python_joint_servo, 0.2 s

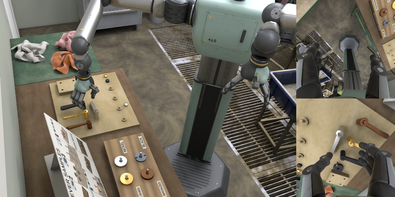R joints 89 94 -112 103 -67 -5 118, 333 -571 110, 0 -1 -100, 94 -35 0, 68, tips 0 -44 145, 23 42 147, 0 42 147, -23 42 146. L joints 129 33 -96 125 -83 35 -88, 394 116 428, 0 0 -100, 0 -100 0, 126, tips 0 76 145, 23 -74 147, 0 -74 147, -23 -74 147. Torso joints 880. Base. Camera 1307 -10 1160, -71 -18 -68, -31 95 6
right.servo_j([1.555, 1.649, -1.963, 1.790, -1.169, -0.093, 2.056])
right.gripper.move(0.068)
right.move_thumb(0.000, -0.044, 0.145)
right.move_index(0.023, 0.042, 0.147)
right.move_middle(0.000, 0.042, 0.147)
right.move_ring(-0.023, 0.042, 0.146)
left.servo_j([2.243, 0.579, -1.681, 2.185, -1.455, 0.608, -1.531])
left.gripper.move(0.126)
left.move_thumb(0.000, 0.076, 0.145)
left.move_index(0.023, -0.074, 0.147)
left.move_middle(0.000, -0.074, 0.147)
left.move_ring(-0.023, -0.074, 0.147)
torso.move(0.880)
base.move(0.000, 0.000, 0.000)

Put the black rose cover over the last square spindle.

right.servo_j([1.579, 1.735, -2.007, 1.728, -1.146, -0.076, 2.008])
left.servo_j([2.245, 0.578, -1.681, 2.183, -1.457, 0.610, -1.533])
torso.move(0.879)
